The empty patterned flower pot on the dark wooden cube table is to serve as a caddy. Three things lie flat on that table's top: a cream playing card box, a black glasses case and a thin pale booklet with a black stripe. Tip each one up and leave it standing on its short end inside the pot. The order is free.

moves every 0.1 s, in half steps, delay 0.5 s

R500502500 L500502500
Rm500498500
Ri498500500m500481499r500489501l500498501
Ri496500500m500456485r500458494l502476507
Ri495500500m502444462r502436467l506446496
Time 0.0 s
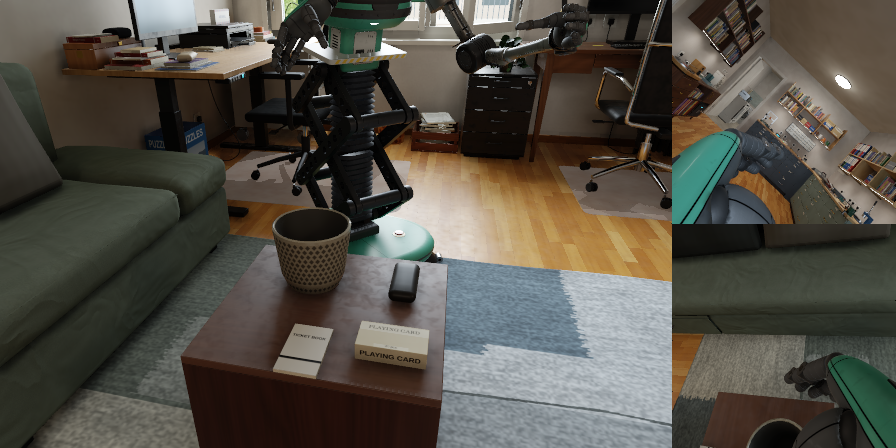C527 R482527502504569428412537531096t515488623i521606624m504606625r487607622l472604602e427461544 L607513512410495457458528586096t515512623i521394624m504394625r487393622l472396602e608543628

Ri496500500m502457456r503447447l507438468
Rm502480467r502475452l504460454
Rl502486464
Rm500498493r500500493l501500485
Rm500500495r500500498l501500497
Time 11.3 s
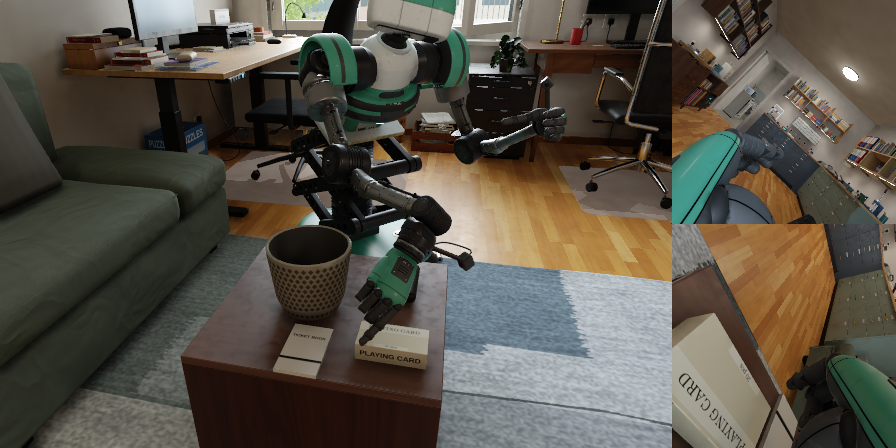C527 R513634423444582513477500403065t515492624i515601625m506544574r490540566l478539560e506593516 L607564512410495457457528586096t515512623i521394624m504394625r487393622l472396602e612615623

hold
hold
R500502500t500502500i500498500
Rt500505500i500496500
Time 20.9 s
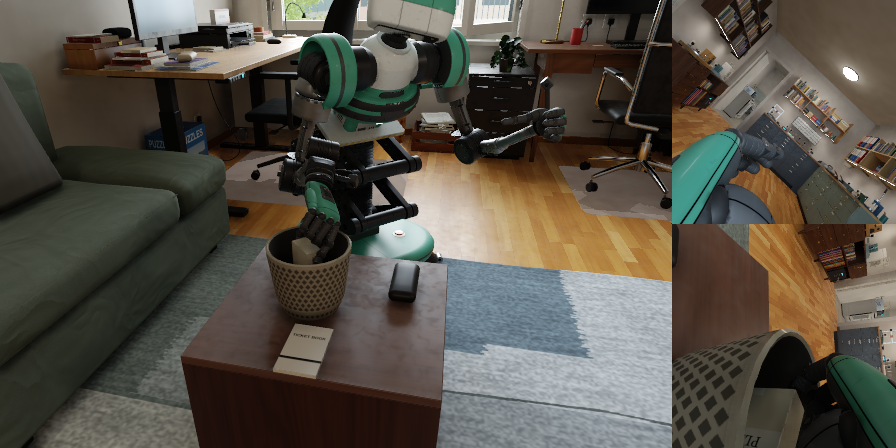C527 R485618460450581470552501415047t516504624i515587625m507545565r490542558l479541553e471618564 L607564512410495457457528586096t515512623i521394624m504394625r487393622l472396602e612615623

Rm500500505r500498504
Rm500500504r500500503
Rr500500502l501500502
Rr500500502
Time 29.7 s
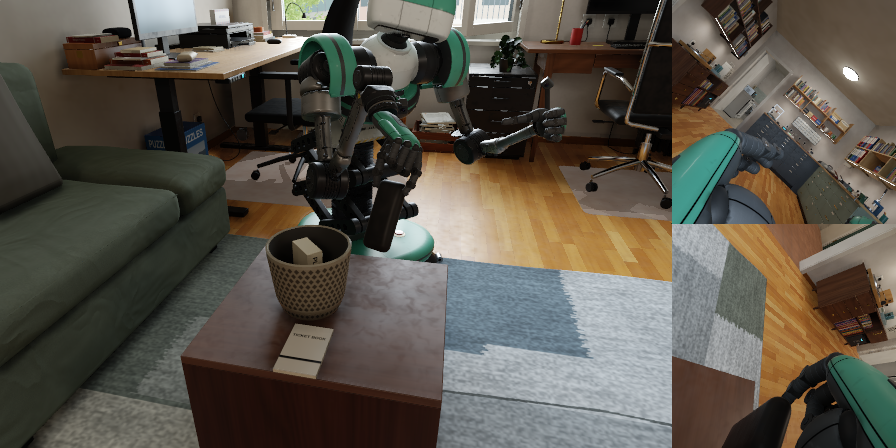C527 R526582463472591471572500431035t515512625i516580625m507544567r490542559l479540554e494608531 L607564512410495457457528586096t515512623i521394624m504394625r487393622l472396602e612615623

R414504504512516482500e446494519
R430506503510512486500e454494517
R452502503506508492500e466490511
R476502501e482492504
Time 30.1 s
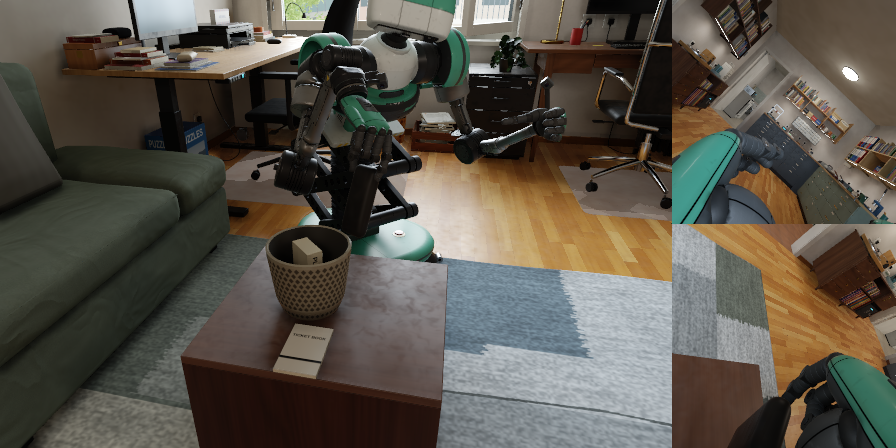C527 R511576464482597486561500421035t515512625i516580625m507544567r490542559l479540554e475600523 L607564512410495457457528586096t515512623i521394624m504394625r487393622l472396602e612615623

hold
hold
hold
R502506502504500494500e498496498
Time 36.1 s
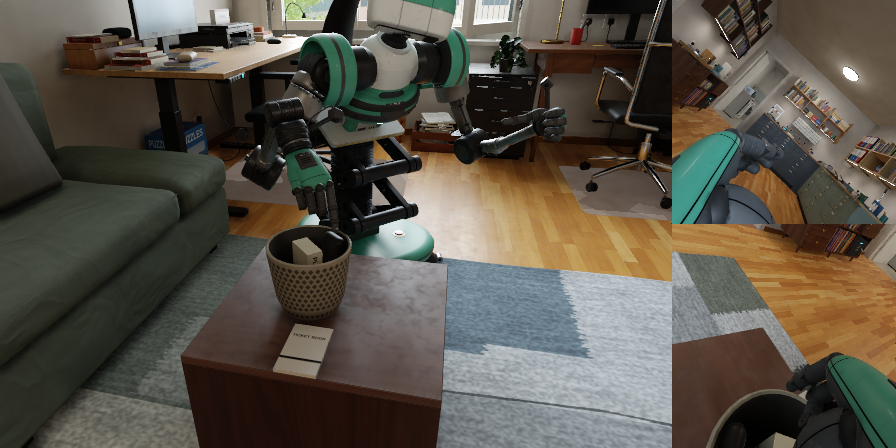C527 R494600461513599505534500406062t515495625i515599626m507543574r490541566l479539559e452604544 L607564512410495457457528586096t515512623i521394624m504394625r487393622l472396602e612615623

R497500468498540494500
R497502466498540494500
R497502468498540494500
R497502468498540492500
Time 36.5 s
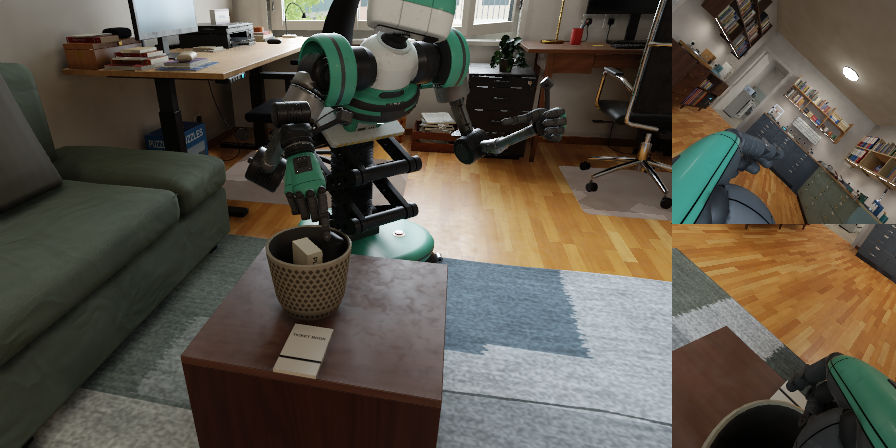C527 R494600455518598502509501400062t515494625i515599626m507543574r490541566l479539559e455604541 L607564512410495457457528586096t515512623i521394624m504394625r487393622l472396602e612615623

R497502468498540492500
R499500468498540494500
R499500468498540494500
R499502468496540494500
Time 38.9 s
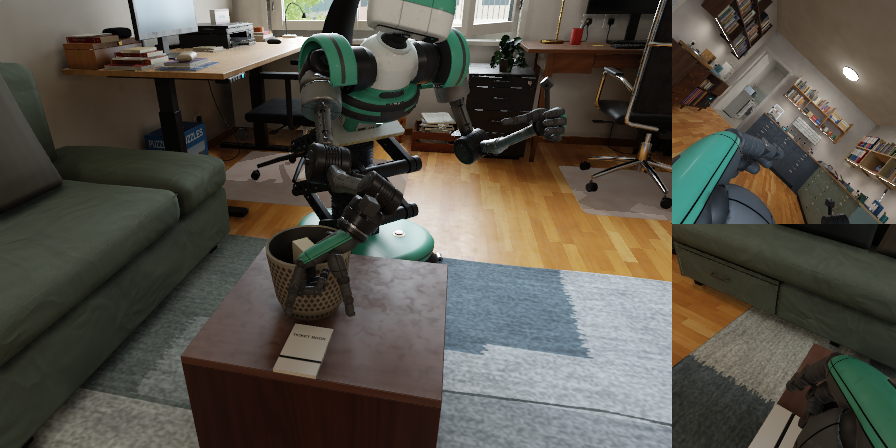C527 R491619411496590456400500509062t515495625i515599626m507543574r490541566l479539559e495591513 L607564512410495457457528586096t515512623i521394624m504394625r487393622l472396602e612615623

R488518500t500496499i500504499
R474536499500502500500t500494499i500505499
R466548499500504500500
R466548499500504500500i500502499
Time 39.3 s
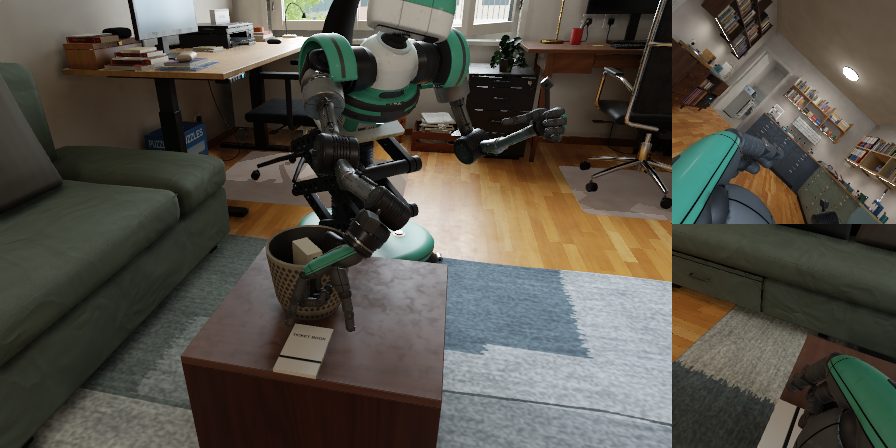C527 R491623409492589455402500518062t515495625i515599626m507543574r490541566l479539559e500584509 L607564512410495457457528586096t515512623i521394624m504394625r487393622l472396602e612615623

R464550501
R466550501500502500500
R474552505500502500500
R486550510500502500500
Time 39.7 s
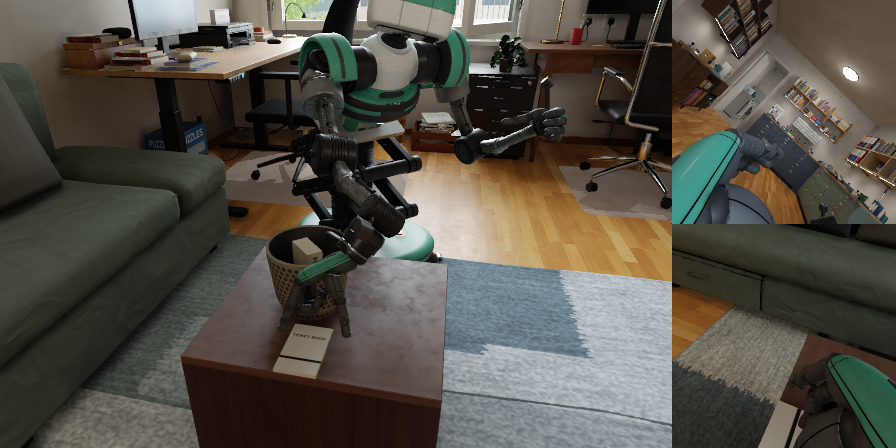C527 R488627409491589455402500519068t515491624i515603625m507543574r490541566l479539559e499585509 L607565512410495457457528586096t515512623i521394624m504394625r487393622l472396602e612615623

R494544514
R498532512
R500518508
hold
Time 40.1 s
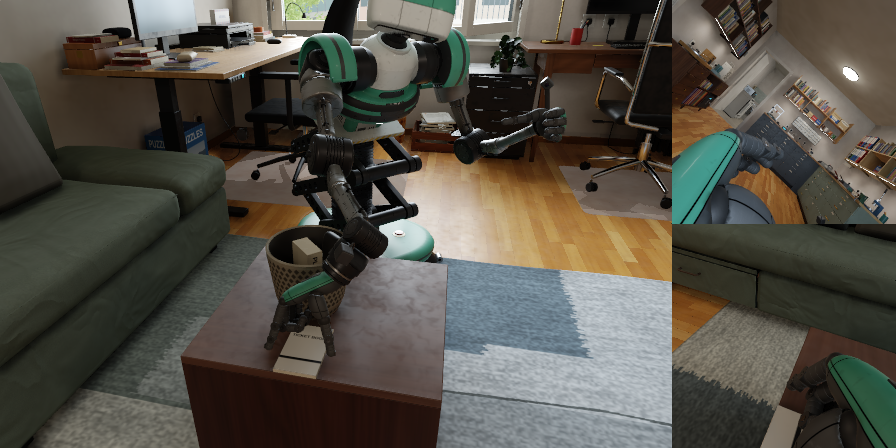C527 R481637409490589455402500521068t515489623i515601625m507543574r490541566l479539559e497585509 L607564512410495457457528586096t515512623i521394624m504394625r487393622l472396602e612615623

hold
hold
hold
hold
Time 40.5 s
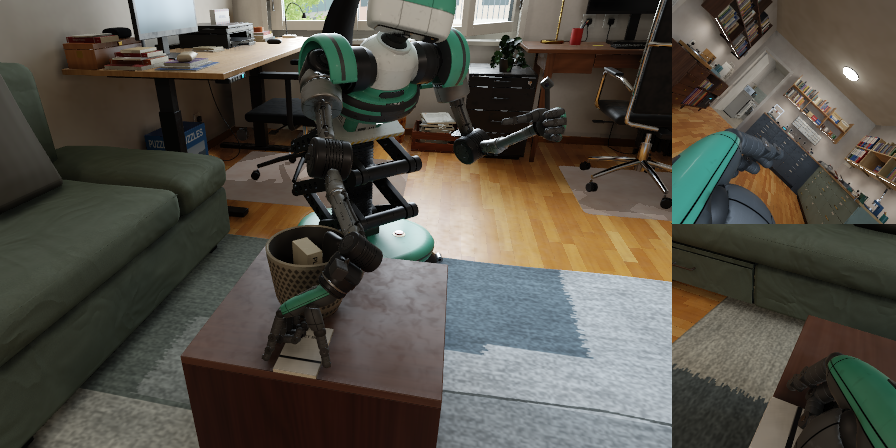C527 R479645412490589456402500521068t515489623i515601625m507543574r490541566l479539559e496587510 L607564512410495457457528586096t515512623i521394624m504394625r487393622l472396602e612615623

hold
hold
hold
hold
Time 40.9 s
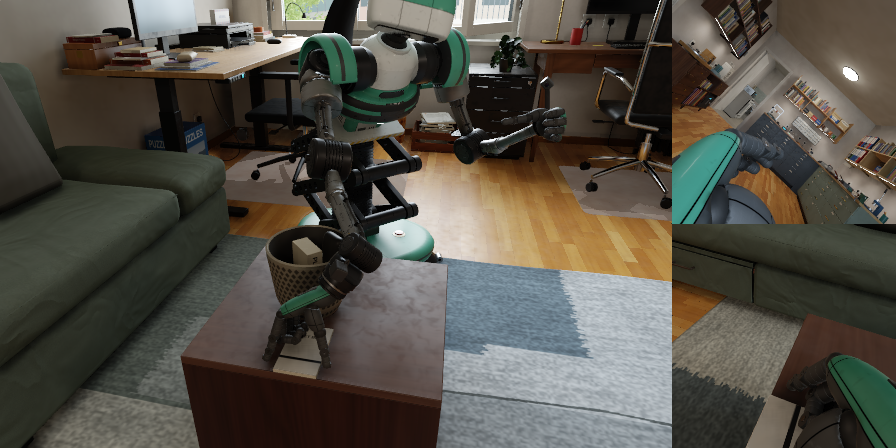C527 R479645412490589456402500521068t515489623i515601625m507543574r490541566l479539559e496588511 L607564512410495457457528586096t515512623i521394624m504394625r487393622l472396602e612615623

hold
hold
hold
hold
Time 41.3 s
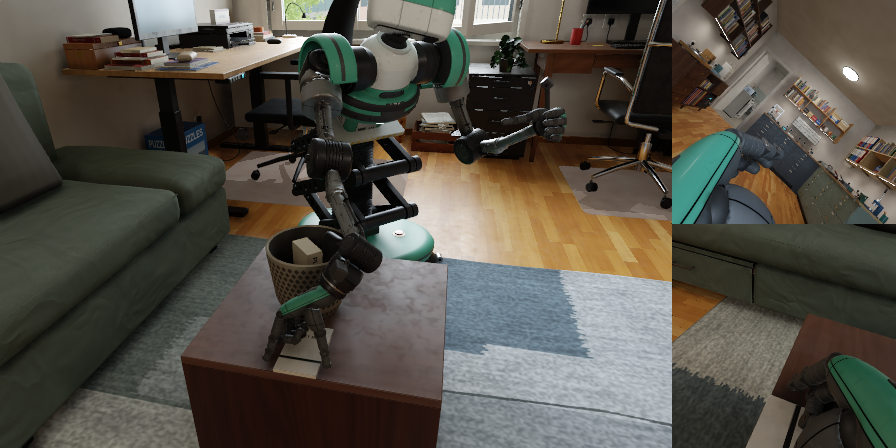C527 R479645412490589456402500521068t515489623i515601625m507543574r490541566l479539559e496588511 L607564512410495457457528586096t515512623i521394624m504394625r487393622l472396602e612615623

hold
hold
hold
hold
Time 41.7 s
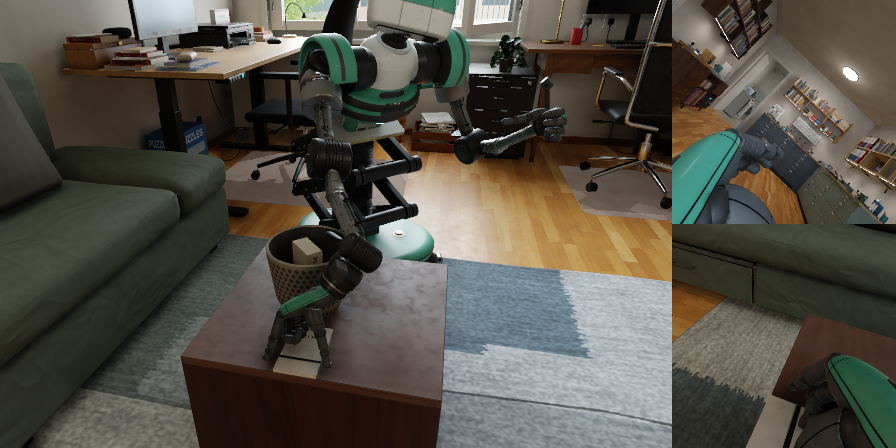C527 R479645412490589456402500521068t515489623i515601625m507543574r490541566l479539559e496588511 L607564512410495457457528586096t515512623i521394624m504394625r487393622l472396602e612615623

hold
hold
hold
hold
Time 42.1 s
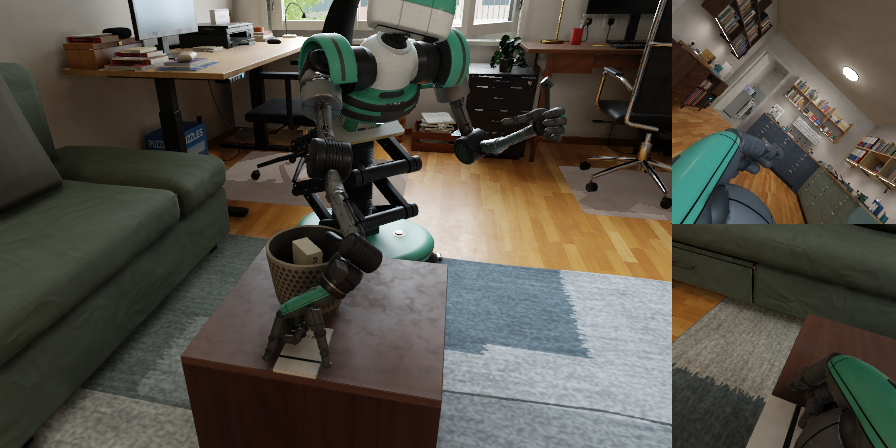C527 R479645412490589456402500521068t515489623i515601625m507543574r490541566l479539559e496588511 L607564512410495457457528586096t515512623i521394624m504394625r487393622l472396602e612615623

hold
hold
hold
hold
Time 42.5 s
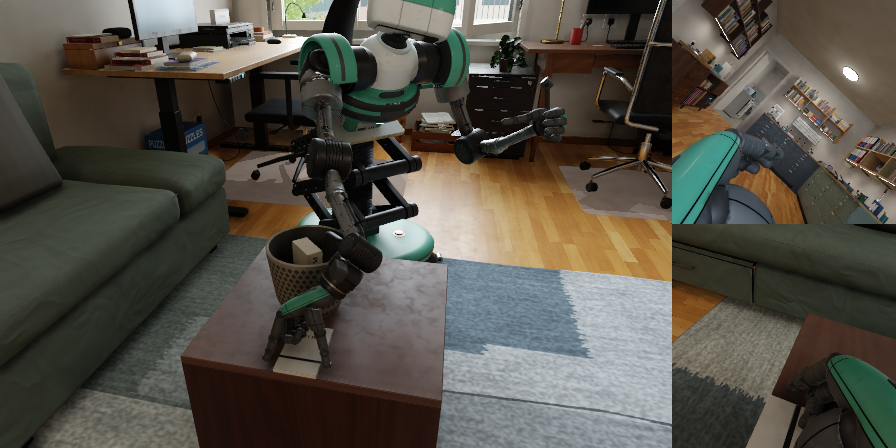C527 R479645412490589456402500521068t515489623i515601625m507543574r490541566l479539559e496588511 L607564512410495457457528586096t515512623i521394624m504394625r487393622l472396602e612615623

hold
hold
hold
hold
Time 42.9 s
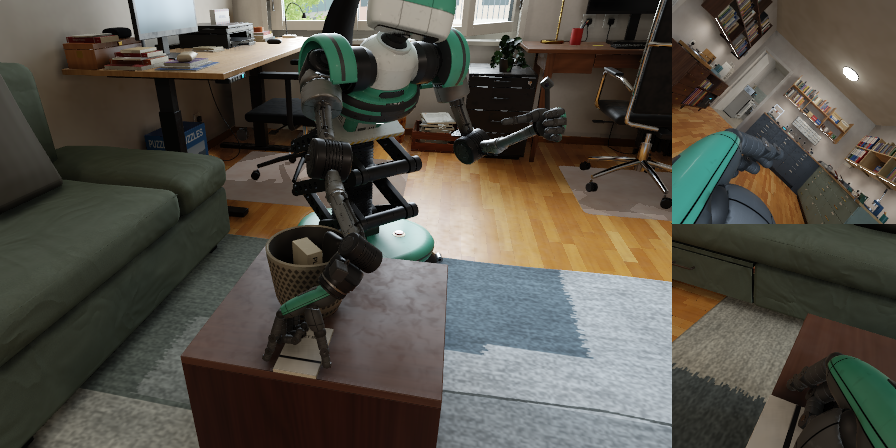C527 R479645412490589456402500521068t515489623i515601625m507543574r490541566l479539559e496588511 L607564512410495457457528586096t515512623i521394624m504394625r487393622l472396602e612615623

hold
hold
hold
hold
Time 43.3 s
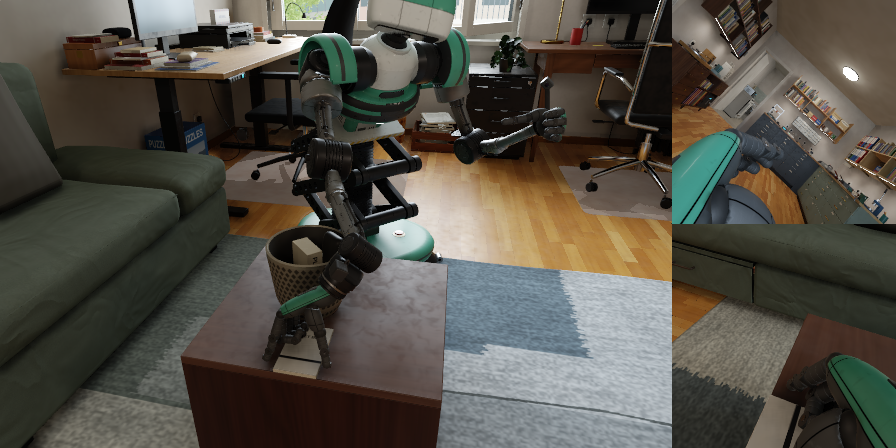C527 R479645412490589456402500521068t515489623i515601625m507543574r490541566l479539559e496588511 L607564512410495457457528586096t515512623i521394624m504394625r487393622l472396602e612615623

hold
hold
R500508498
R502512498
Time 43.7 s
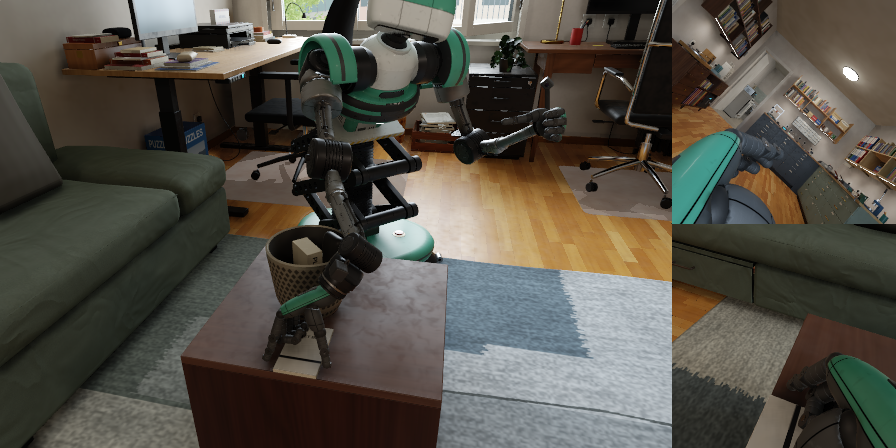C527 R479645412490589456402500521068t515489623i515601625m507543574r490541566l479539559e496588511 L607564512410495457457528586096t515512623i521394624m504394625r487393622l472396602e612615623

R502514498500502498500
R502514500
R500514500
R500502500i500505498
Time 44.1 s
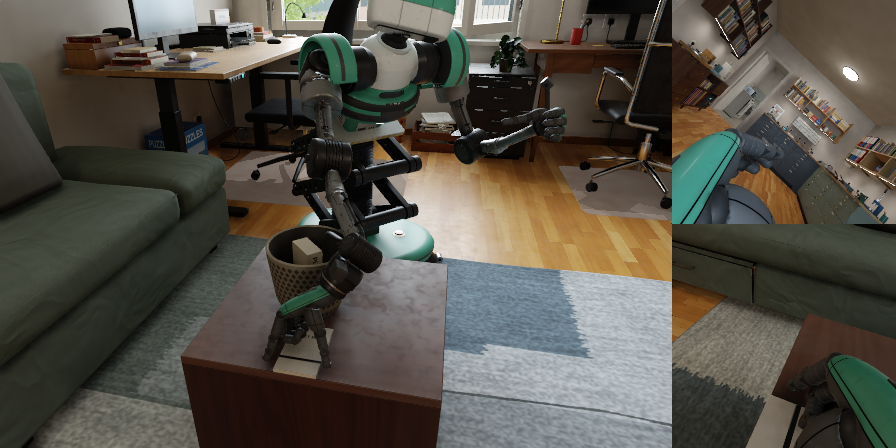C527 R479645412490589456402500521068t515489623i515601625m507543574r490541566l479539559e496588511 L607564512410495457457528586096t515512623i521394624m504394625r487393622l472396602e612615623

hold
Ri499506498
R498502498500500500500
Ri499506498
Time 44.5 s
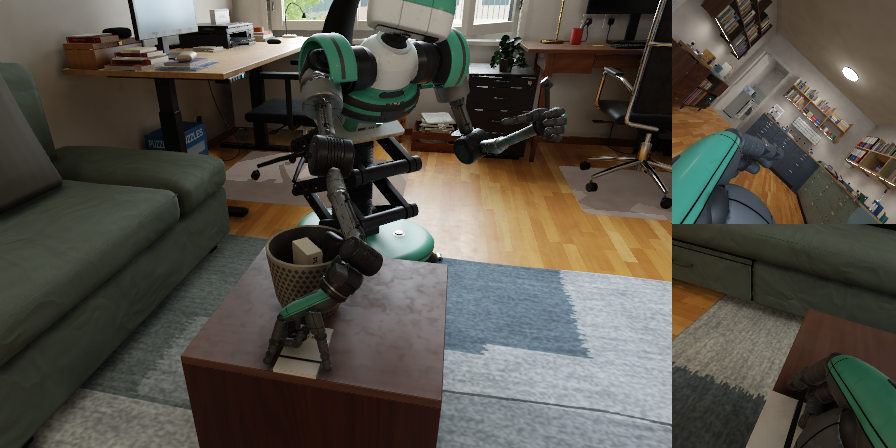C527 R480647412490589455402500522069t515489623i516601625m507543574r490541566l479539559e497586510 L607564512410495457457528586096t515512623i521394624m504394625r487393622l472396602e612615623

hold
Rt500509501i500495501
R500500500i500494502
Rt500508501
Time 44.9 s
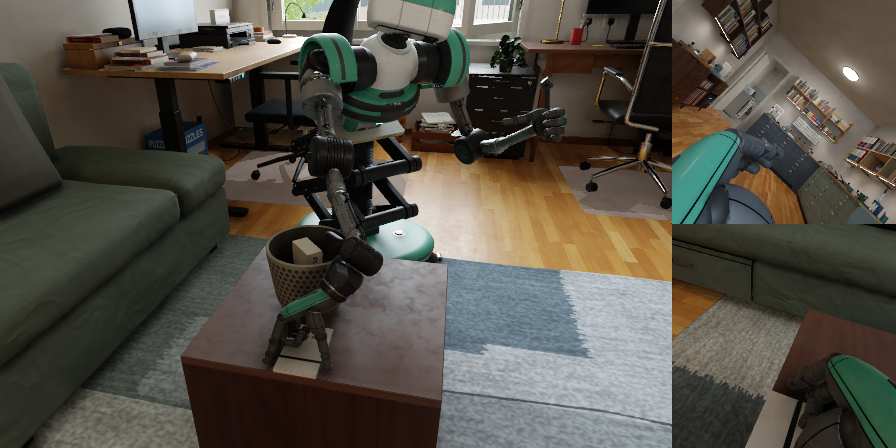C527 R480646412490589456402500522070t515489623i515604624m507543574r490541566l479539559e497586510 L607565512410495457457528586096t515512623i521394624m504394625r487393622l472396602e612615623

Rt500506500i500496500
Rt500506500
hold
Rt500506500i500501499
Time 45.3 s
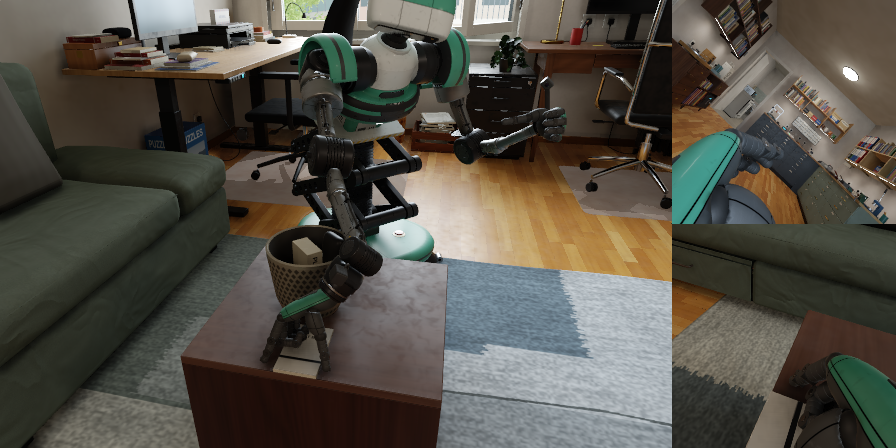C527 R479646412490589456402500522066t515493624i515604624m507543574r490541566l479539559e497586510 L607564512410495457457528586096t515512623i521394624m504394625r487393622l472396602e612615623

Rt500503500i500504499
Rt500507500i500499500m500500499r500500499l500501499
Rt500509501i500496501m500500497r500500497l501500497
Ri500495501
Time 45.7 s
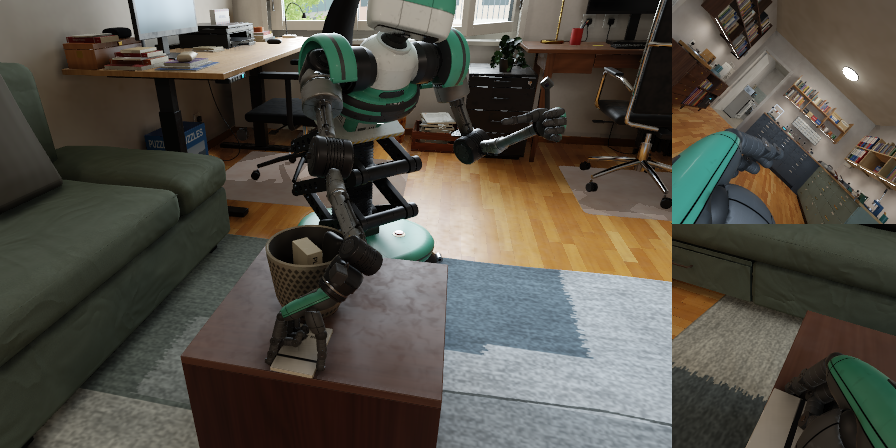C527 R479646412490589456402500522054t515501624i515596627m507543574r490541566l479539559e497586510 L607564512410495457457528586096t515512623i521394624m504394625r487393622l472396602e612615623

Rt500509500i500494501m500500497r500500497l501501497
Rt500508500m500500497r500500497l501500497
Rt500507500m500500497
Rm500500497r500500497l500500498
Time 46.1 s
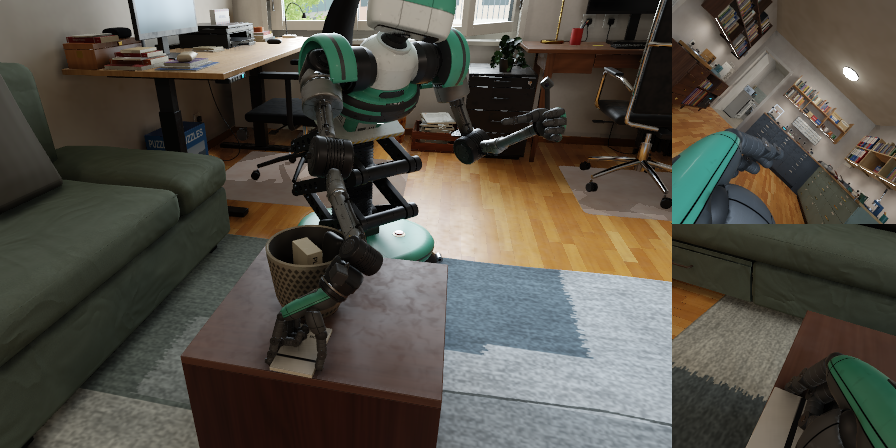C527 R479646412490589456402500522051t515504624i515596627m507544573r490541565l479539559e497586510 L607564512410495457457528586096t515512623i521394624m504394625r487393622l472396602e612615623

hold
Rt500507500m500500497r500501497l500501498
R508504498500496500500
R526504495498490500500t500506500i500495501m500500497l500501499
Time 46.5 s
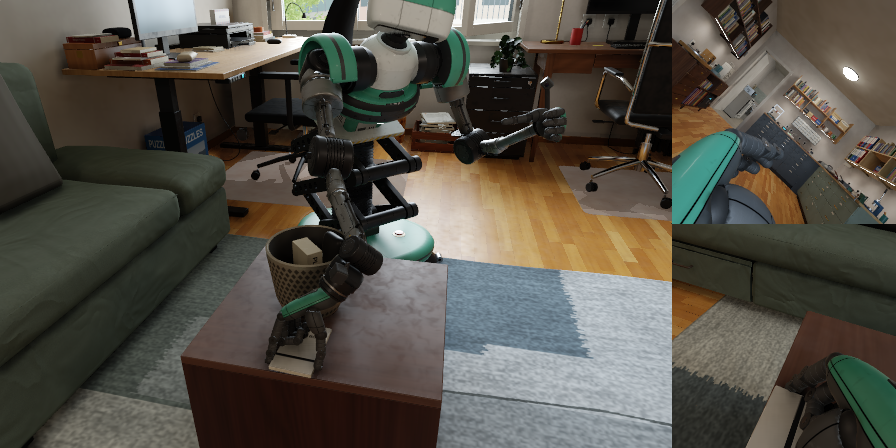C527 R479646412490589456402500522050t515506624i515597626m507544569r490540561l479539555e497586510 L607564512410495457457528586096t515512623i521394624m504394625r487393622l472396602e612615623

R550504493498484500500t500505500m500501498r499501499
R570502489498476500500m500501499l500501500
R580502490498470500500i499495501m500501501
R582500490496468500500t500504500r500501501
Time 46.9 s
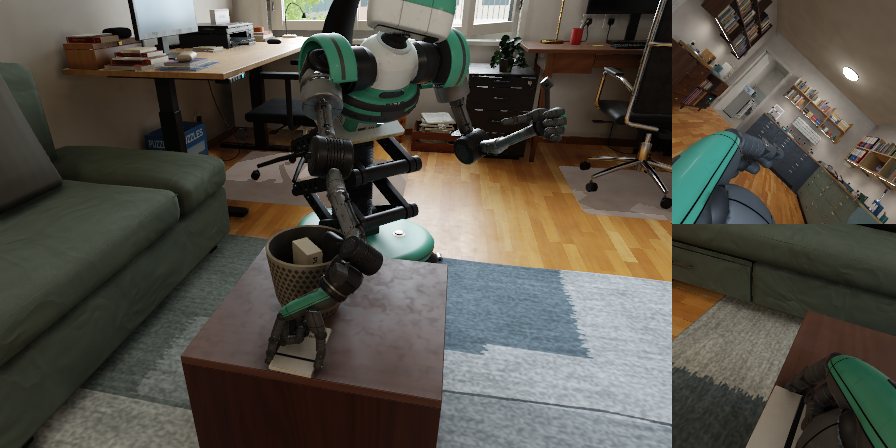C527 R479646412490589456402500522050t515506624i515597626m507544566r490541558l479540553e497586510 L607564512410495457457528586096t515512623i521394624m504394625r487393622l472396602e612615623

R578500492496466498500i500495501l500500501
R572500492496466498500i500493501r500500501
R564500493496466500500m500499501
R558500495496466500500
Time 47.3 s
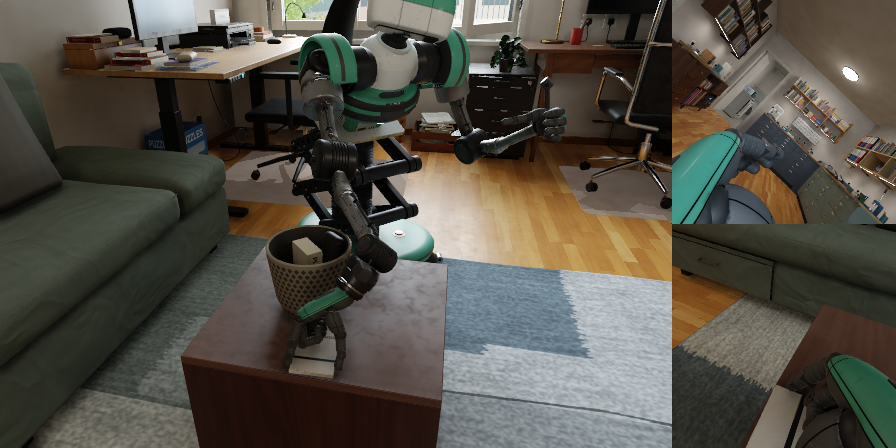C527 R491646410496589454400500509050t515506624i515598626m507544564r490542557l479541552e499589512 L607564512410495457457528586096t515512623i521394624m504394625r487393622l472396602e612615623

R552500497496466500500i500496501
R548500497496466500500
R546500497496466498500t500505500i500495501
R546502497496466498500
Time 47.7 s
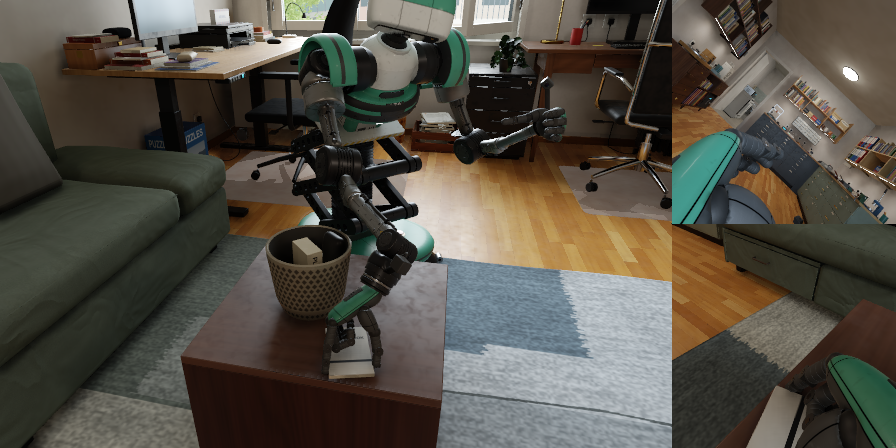C527 R507646409508588453401500485050t515505624i515597626m507545565r490542558l478541553e501593516 L607564512410495457457528586096t515512623i521394624m504394625r487393622l472396602e612615623

R546502497496466498500t500505500i501497500
R546502497496466500500t499505500i500498500
R546502497498466500500i500498500
R546502497498466498500t500504500i500497500
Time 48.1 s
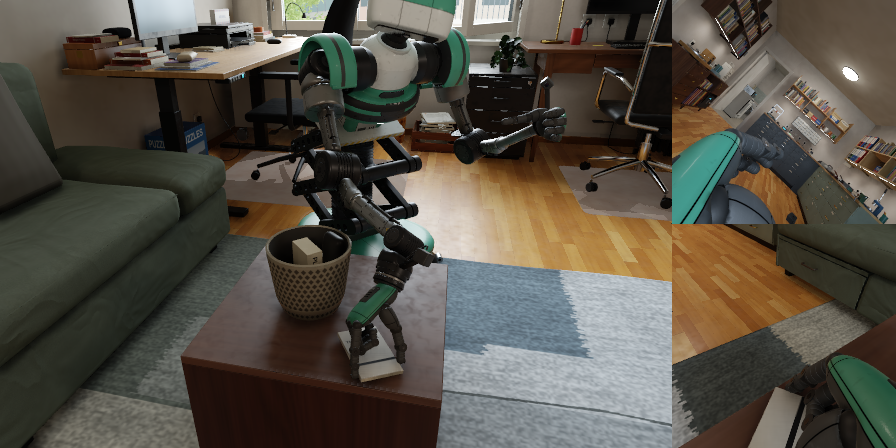C527 R518646408519587454408500461048t515507624i515596626m507544566r490542558l478541553e501597519 L607564512410495457457528586096t515512623i521394624m504394625r487393622l472396602e612615623

R548500497496466498500t500504500i500496500
R546500497496466498500
R546500495496466498500i500496500
R546500495498466498500t500505500
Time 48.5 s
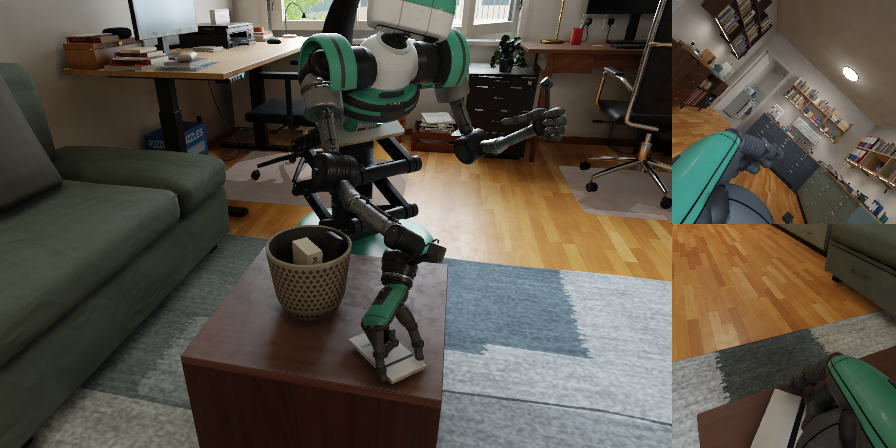C527 R527646408529586458418500443044t516510624i515594626m507544566r490542558l478541553e499600521 L607564512410495457457528586096t515512623i521394624m504394625r487393622l472396602e612615623

R548500497498466498500
R546500497498468498500i500495501
R538500497498474498500
R530500497498480498500
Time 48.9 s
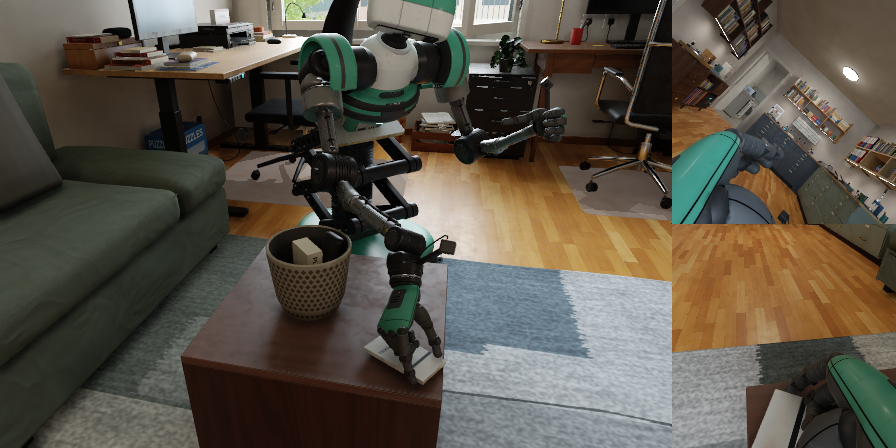C527 R538646408541585467437500422043t515511624i515594626m507544566r490542558l478541553e499600521 L607565512410495457457528586096t515512623i521394624m504394625r487393622l472396602e612615623

R520502498498486498500
hold
hold
R500500498500500500500
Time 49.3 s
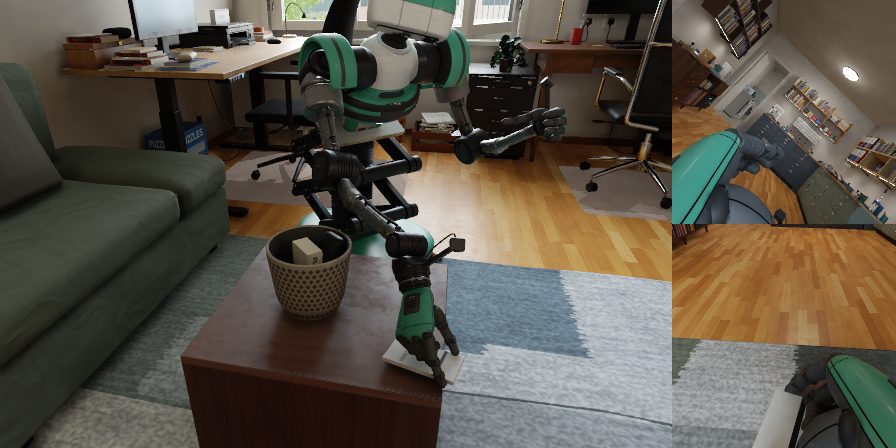C527 R548646408549584477457500410043t515511624i515594626m507544566r490542558l478541553e500597519 L607564512410495457457528586096t515512623i521394624m504394625r487393622l472396602e612615623

hold
R500502500
Rt500503500i500497500
Rt500501500i500499500
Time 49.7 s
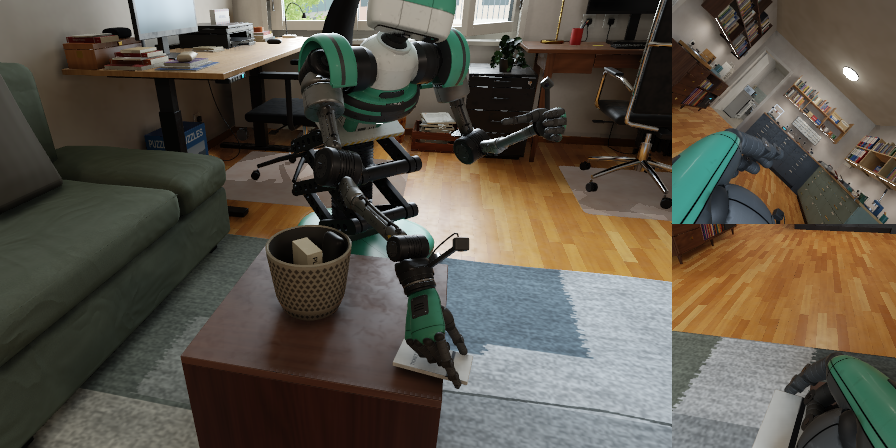C527 R552646407551584481464500407043t515511625i515593626m507544566r490542558l478541553e501595517 L607564512410495457457528586096t515512623i521394624m504394625r487393622l472396602e612615623

Rt500499500i500501500
Rt500498500i500502500
Rt500497500i500503500
Rt500490500i500506499m500500503r500500502l500500502
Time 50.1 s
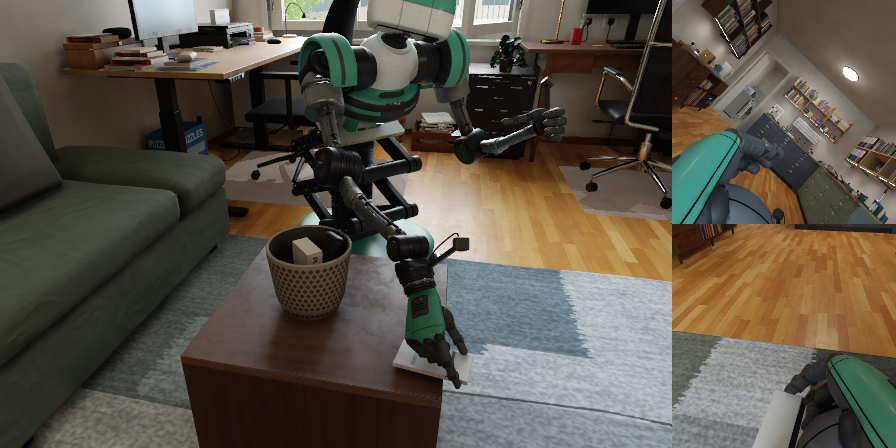C527 R552646407551584481465500406043t515511625i515593626m507544566r490542558l478541553e501595517 L607564512410495457457528586096t515512623i521394624m504394625r487393622l472396602e612615623

Rt500486500i500508499m500500505l501498503
Rt500487500i500505499m500500506l500499503
Ri501501500m500500505r500500502
Ri500498501l500500502
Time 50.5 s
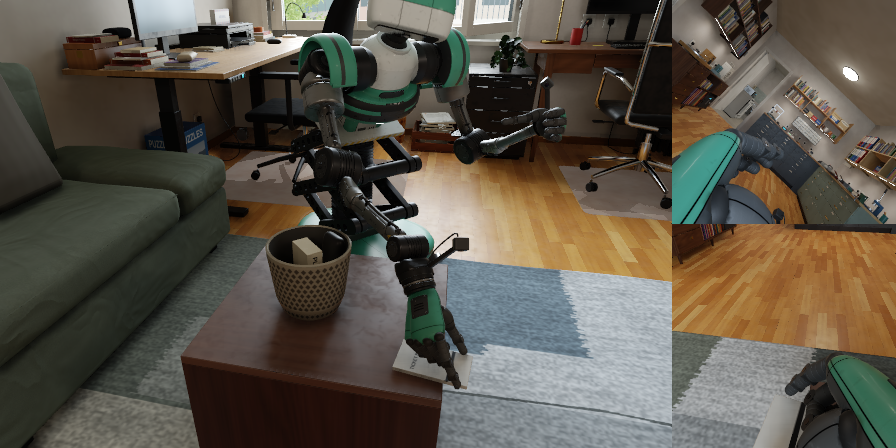C527 R552646407551584481465500407044t515510625i515594626m507544566r490542558l478541553e501595517 L607564512410495457457528586096t515512623i521394624m504394625r487393622l472396602e612615623

Ri500497501m499500502r500500502
Rr500500502
Rr500500502l501500502
Rm500500501r500500502
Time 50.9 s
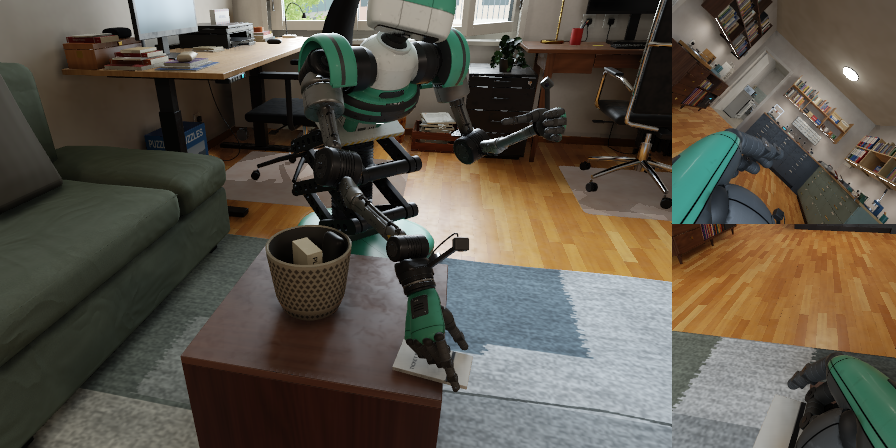C527 R552646407551584481464500407063t515496625i515602625m507544571r490542561l478540556e501595517 L607564512410495457457528586096t515512623i521394624m504394625r487393622l472396602e612615623

hold
R500504500r500498502l500500501
R498510500t500505501i500496501m500500499r500499500l500500499
R496516498t500501500i501500500m501500500r500499501l500500501
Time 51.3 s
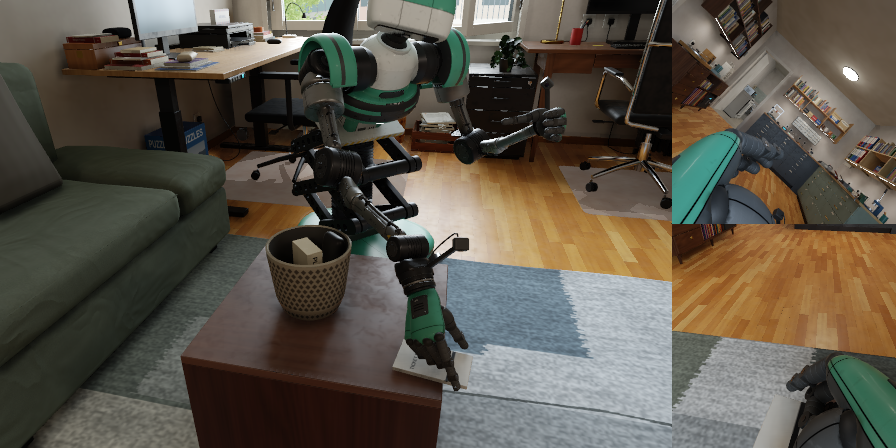C527 R552646407551584481464500407063t515494625i515599626m506544574r490542563l478540557e501595517 L607564512410495457457528586096t515512623i521394624m504394625r487393622l472396602e612615623

R496518498t500502500i500499500
R496514498t500503501i500497501m500500497r500500498l501500499
R498508500t500499500i500501500m499500500r500500501l501500500
Rt500503501i500497501m499500499r500500499l500500499
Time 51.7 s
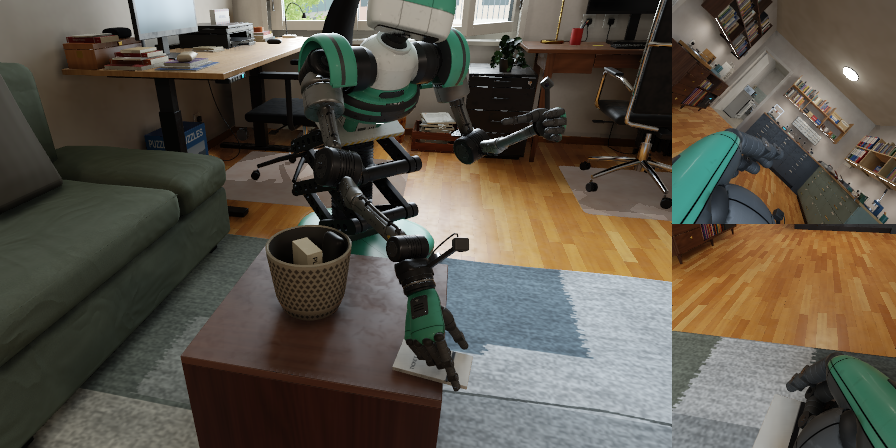C527 R552646407551584481464500407062t515494625i515599626m506544574r490541565l479540559e501595517 L607564512410495457457528586096t515512623i521394624m504394625r487393622l472396602e612615623

Rt500504500i500497500m500500498r500500498l500500498
Rt500504500
Ri500498500m501500497r500500497l501500497
Rm500500497r500500497
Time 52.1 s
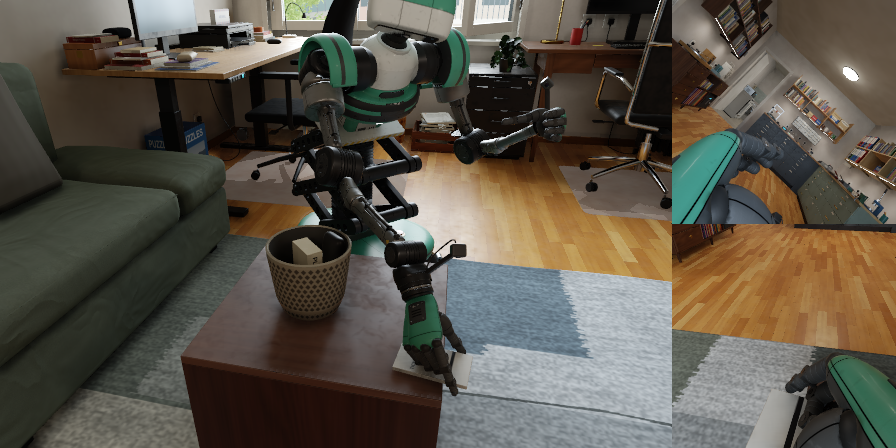C527 R551649407551584481465500407058t515497625i515597626m507544573r490541565l479539559e501595517 L607564512410495457457528586096t515512623i521394624m504394625r487393622l472396602e612615623

Rt500502500i500498500m500500497l500500498
Rm500500497r500501498l500501498
Ri500498500
Rt500502500i500497500r500501499
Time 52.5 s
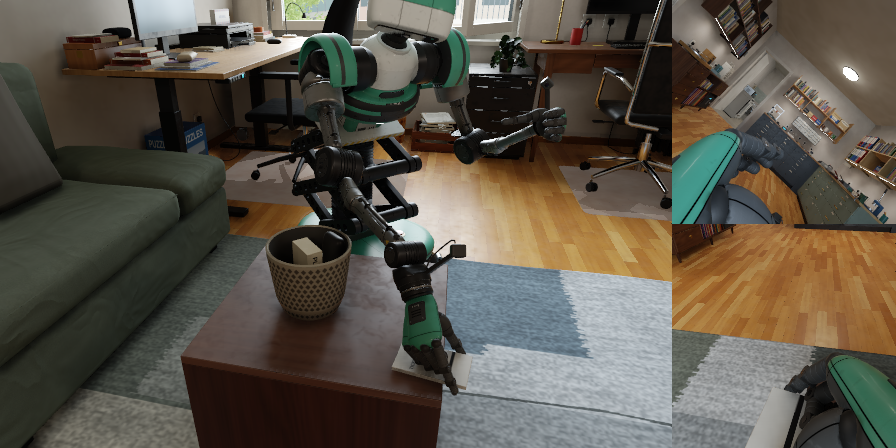C527 R551649407551584481464500407054t515500625i515594626m506544571r490540563l479540557e501595517 L607564512410495457457528586096t515512623i521394624m504394625r487393622l472396602e612615623

Rt500503500
hold
Rt500504500
Ri500496500
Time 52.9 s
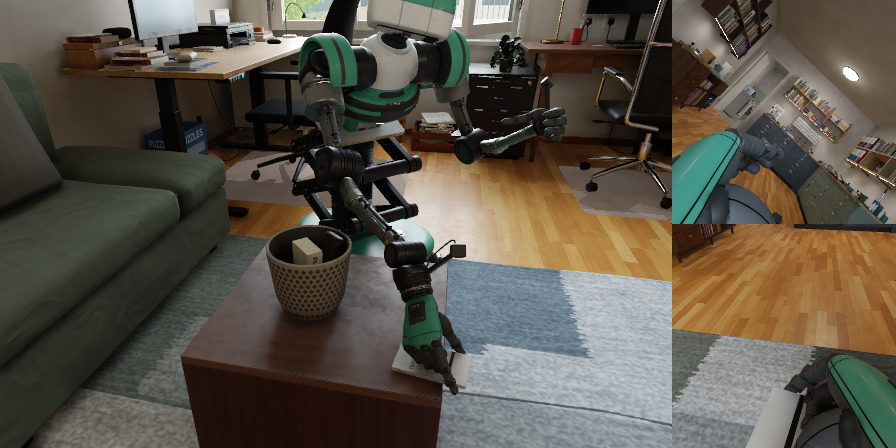C527 R551649407551584481464500407053t515500625i515594626m506544567r490541560l479540554e501595517 L607564512410495457457528586096t515512623i521394624m504394625r487393622l472396602e612615623

hold
Rt500504500
Rt500505500i500495500
hold
